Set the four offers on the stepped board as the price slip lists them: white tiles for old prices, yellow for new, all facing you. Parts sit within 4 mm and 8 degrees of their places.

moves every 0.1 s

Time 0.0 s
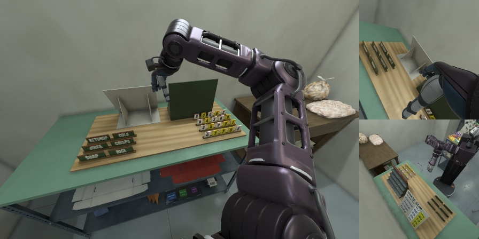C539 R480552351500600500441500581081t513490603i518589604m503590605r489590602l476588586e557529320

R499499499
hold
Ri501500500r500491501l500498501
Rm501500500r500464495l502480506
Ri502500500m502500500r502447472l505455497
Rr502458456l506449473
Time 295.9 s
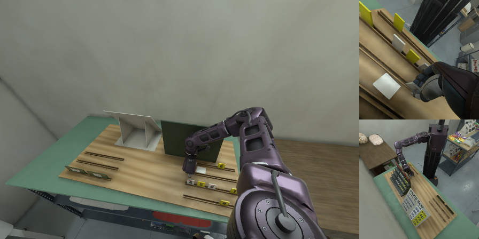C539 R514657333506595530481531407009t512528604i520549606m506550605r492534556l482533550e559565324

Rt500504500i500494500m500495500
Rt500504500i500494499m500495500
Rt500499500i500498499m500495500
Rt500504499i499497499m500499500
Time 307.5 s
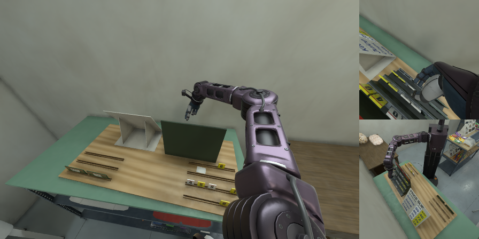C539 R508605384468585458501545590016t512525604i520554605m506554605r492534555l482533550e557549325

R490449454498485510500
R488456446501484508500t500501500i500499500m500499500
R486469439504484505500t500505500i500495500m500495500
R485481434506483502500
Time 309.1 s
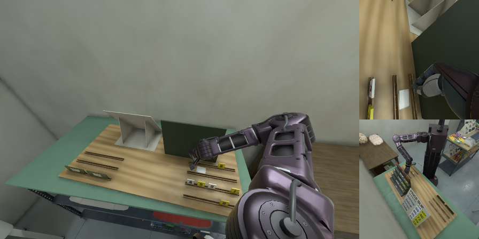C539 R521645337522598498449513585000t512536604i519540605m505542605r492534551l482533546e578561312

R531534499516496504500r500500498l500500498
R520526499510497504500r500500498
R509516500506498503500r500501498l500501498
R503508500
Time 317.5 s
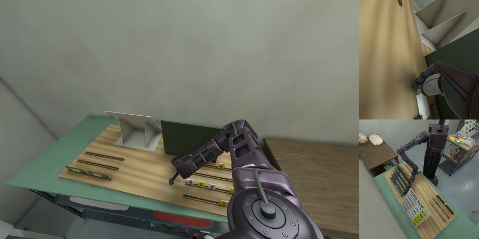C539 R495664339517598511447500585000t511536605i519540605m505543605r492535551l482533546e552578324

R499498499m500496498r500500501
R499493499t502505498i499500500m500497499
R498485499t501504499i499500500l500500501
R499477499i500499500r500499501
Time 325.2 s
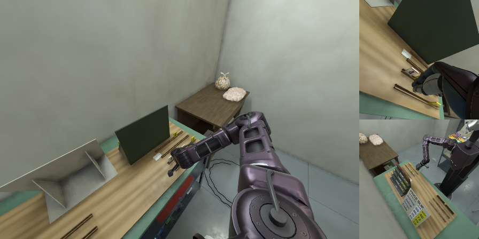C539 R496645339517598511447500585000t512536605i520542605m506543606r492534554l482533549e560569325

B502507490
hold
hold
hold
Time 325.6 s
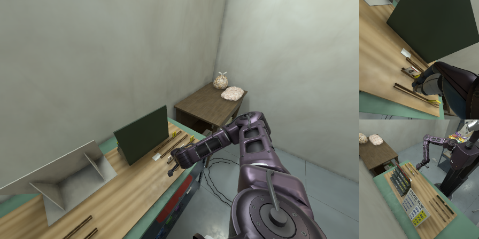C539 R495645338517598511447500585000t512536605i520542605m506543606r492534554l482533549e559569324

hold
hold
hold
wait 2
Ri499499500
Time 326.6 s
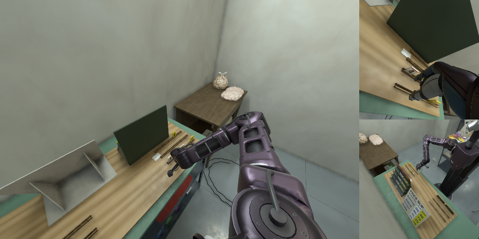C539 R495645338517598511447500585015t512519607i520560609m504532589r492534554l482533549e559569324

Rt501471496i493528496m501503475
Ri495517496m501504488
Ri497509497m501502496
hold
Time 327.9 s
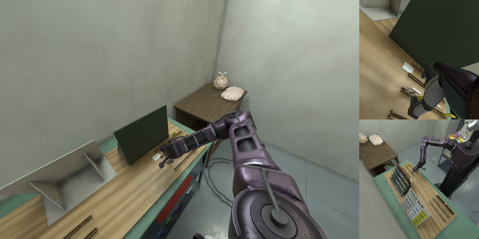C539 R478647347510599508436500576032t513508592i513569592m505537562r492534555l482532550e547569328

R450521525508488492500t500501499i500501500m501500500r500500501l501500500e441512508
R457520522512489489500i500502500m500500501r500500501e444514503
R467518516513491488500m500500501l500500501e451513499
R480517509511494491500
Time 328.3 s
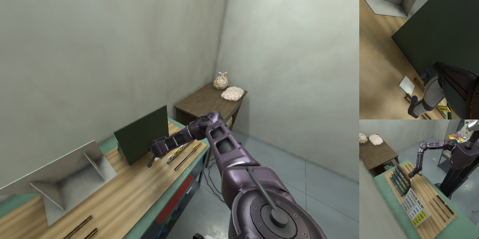C539 R462655357521595523425500566031t513509591i513569591m505537563r492534555l482533550e526574329

R490515504507497495500
R497510501
hold
hold
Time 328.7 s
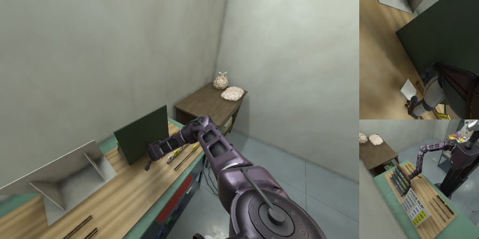C539 R459659358524593528424500564031t513509591i513569591m505537562r492534556l482533550e521577328

hold
R500499498
R500501498
R501507499
R501513499
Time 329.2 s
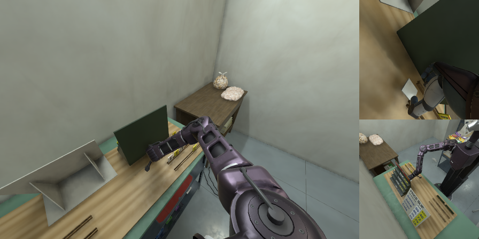C539 R459661358524593529423500564031t513509591i513569591m505537562r492534556l482533550e521578328

R501516498
R500514498
R500508498
hold
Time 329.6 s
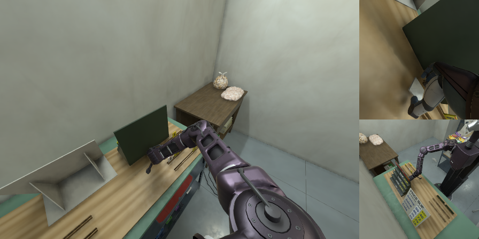C539 R459665358524593529423500564031t513509591i513569591m505537562r492534556l482533550e520581327

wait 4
R500499499
hold
hold
hold
R500500499
R500502499
R500503499
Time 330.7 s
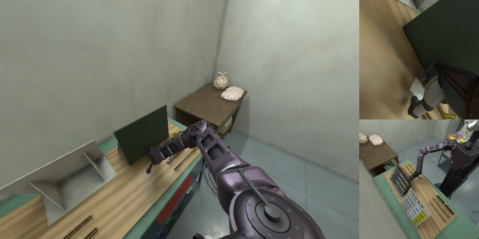C539 R460666358524593529423500564031t513509591i513569591m505537562r492534556l482533550e520582327

R500502499
R500502499
R500502498
R499502498
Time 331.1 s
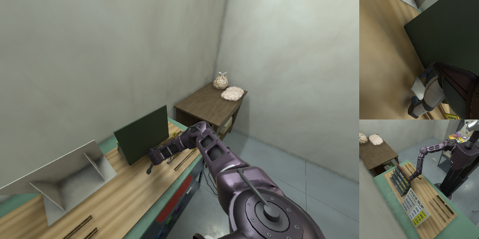C539 R460667358524593529424500564031t513509591i513569591m505537562r492534556l482533550e519583326

R499502499
hold
R500501499
R500502499t499500500
hold
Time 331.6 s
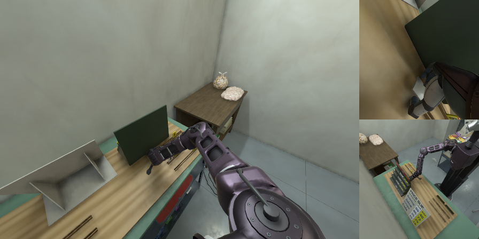C539 R459668358524593529423500564031t512509591i513569591m505537562r492534556l482533550e519583326

R500499499
hold
hold
Rt501500500
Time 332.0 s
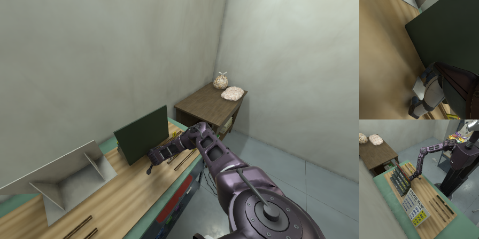C539 R460668358524593529423500564031t512509591i513569591m505537562r492534556l482533550e519583326

Rt500500499
Rt501500500
Rt501507499i501491500
Rt502511499i501488500
Rt502512499i501488500
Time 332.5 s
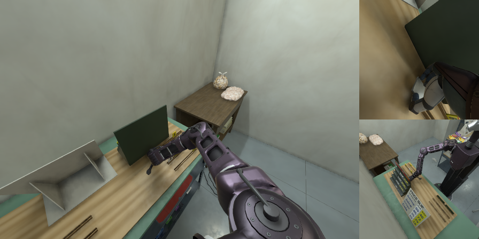C539 R460668358524593529423500564022t513515590i514562591m505537562r492534556l482533550e519583326

Rt501509500i501489500
R500500499t500499500i500498499
Rt500500499i501496497m500500498r500500498l500500498
Rm500500497l501500498
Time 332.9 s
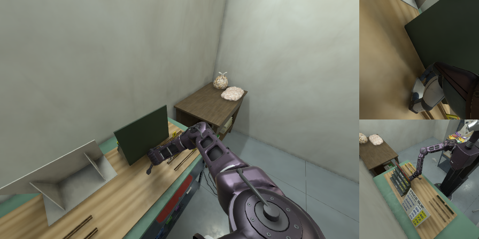C539 R460668358524593529423500564020t513516591i514560591m505537561r492534555l482533549e519583326

Rt500504499i501494499r500500497l501500498
Rm500500497l501500498
Ri501494499r500500498
Rm500500497r500500498l500500498
hold
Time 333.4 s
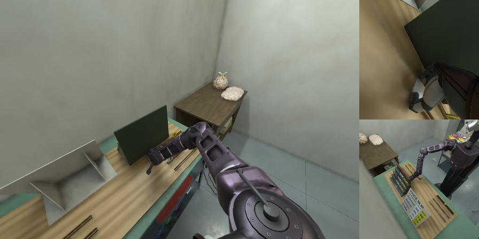C539 R459667358524593529423500564019t513516591i514560592m505537557r492533552l483533547e519583326

Rm500500497r500500498l500500498
R500499499
R500498499
R500495499
R500492499t500502499i500495499r500501499l500501500
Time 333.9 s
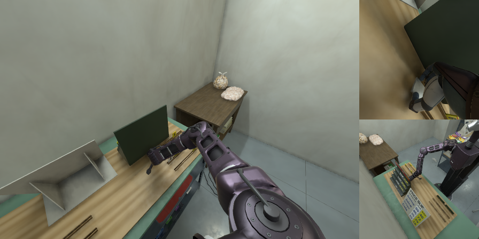C539 R460667358524593529423500564019t513517591i514560592m505537555r492533550l482533545e520583326

R500490499t500501499i500496499m500500501r500502500
R500489499t500502500i500497500m500500502
R500487499i500498501m500500507r500500506l500499505
R500503499t501504501i500497501m500500507r500499506
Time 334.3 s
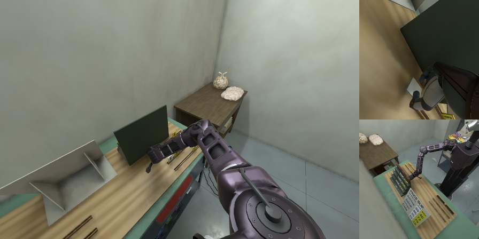C539 R460663358524593529423500564013t513520590i515554591m505536558r492535551l482533546e521580327

Rt501505500
Rt501505500
R499499499t500504500
Rt500503500
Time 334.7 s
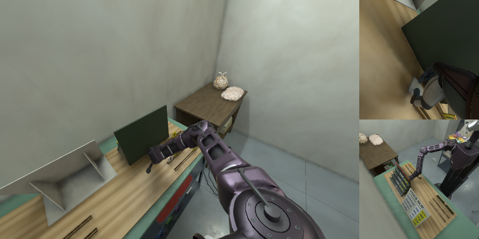C539 R460665358524593529423500564007t514525591i515552592m505537562r492534555l482533550e520582327

R500499499498499502500t499489500i498514499
R500499499495499505500t498486501i498516500
R501499500492498507500i499513499
R501499500490498508500t498493500
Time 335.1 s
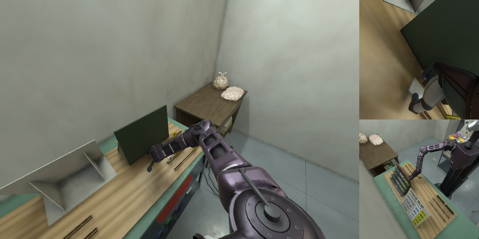C539 R460665358519595523423500563025t513514592i513567592m505537562r492534555l482533550e523581327

R501498501490498508500
R501499501490498508500
R501500501492498506500t500499499
R500503500t501500499
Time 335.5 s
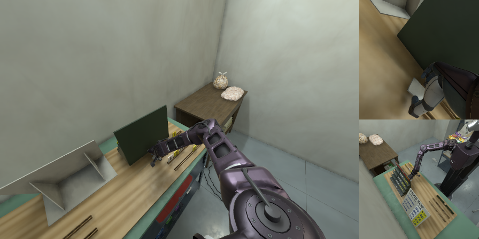C539 R460665358508599511421500561030t512510591i513568591m505537562r492534555l482533550e526580328

R500504499
R499505498t501500500
R500504498
R500502499
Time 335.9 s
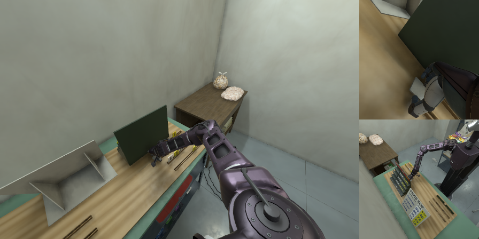C539 R460667358508599510421500561029t513510591i513568591m505537562r492534555l482533550e526581327

hold
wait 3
R500500498
R500501498
R500501499
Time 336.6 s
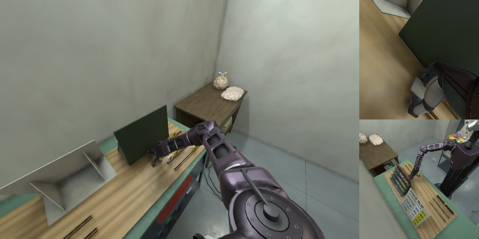C539 R460667358508599510421500561030t513510591i513568591m505537562r492534555l482533550e526582327

R500501499
R500501499
hold
R500501499
Rt500505500i500495500
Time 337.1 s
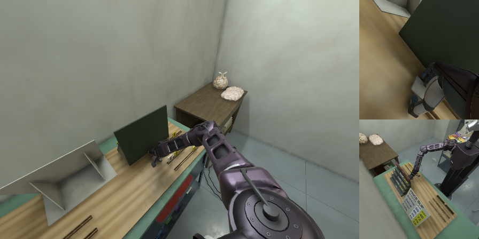C539 R460668359508599510421500561029t513510591i513568591m505537562r492534555l482533550e526582327

hold
Rt500505500
Rt501503500i501495501
hold
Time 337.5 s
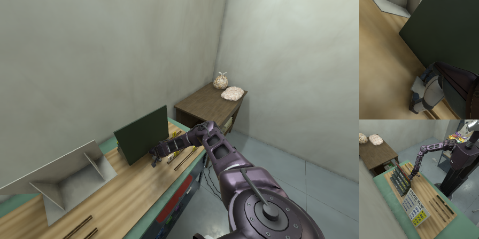C539 R460668359508599510421500561021t513516591i514563591m505537562r492534555l482533550e526582327

Ri501495501
Rt500499500i499500500
Rt500500499i500498499m500500499r500500499
Rt500502499i501497499m500500497r500500497l500500498
Rl501500498
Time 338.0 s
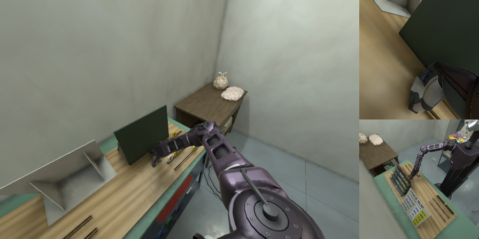C539 R460668359508599510421500561020t514516590i514561591m505537560r492534553l482533549e526582327

Rt500503499i501495499m500500497
Rm500500497r499500498l501500498
Rr499500498
Rm500500497r500500498l500500498
Rr500500498
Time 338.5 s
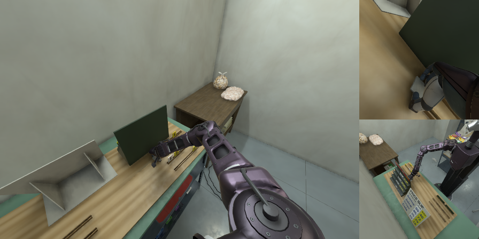C539 R460668359508599510421500561019t514517590i514561591m505537556r492534551l482533546e526582327

hold
hold
R499498499m500501499r500501499l500501499
R499495499
R499493499
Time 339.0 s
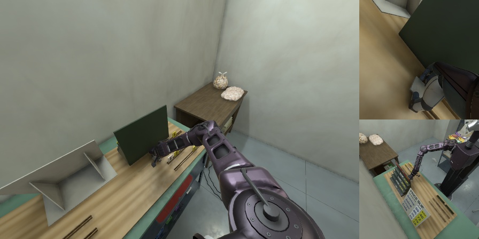C539 R460668359508599510421500561020t514517590i514561591m505538555r492534549l482534545e526582327

R500491499
R500490499t500502500i500495499r500501499l500501499
R500489499t500501500i500496500m500499501r500501500l500501500
R500489499r500500501l500500501
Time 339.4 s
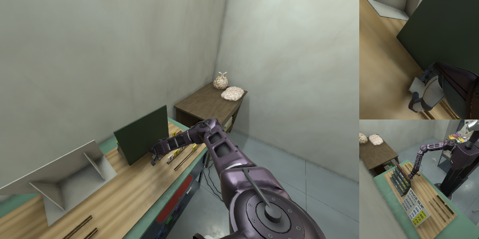C539 R460664359508599510421500561019t514517591i514560592m505537555r492535549l482535544e527580328

R500488499m500499502
R499488499
R500488499
R500488499
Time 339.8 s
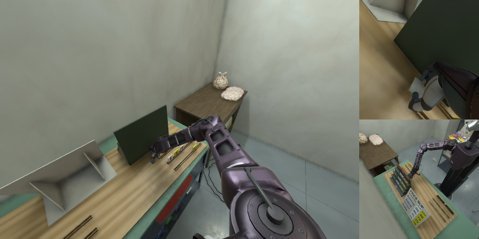C539 R460659359508599510421500561019t514517591i514560592m505537557r492535550l482534545e529577329

R500488499
R500488498
R499488498
R499491499
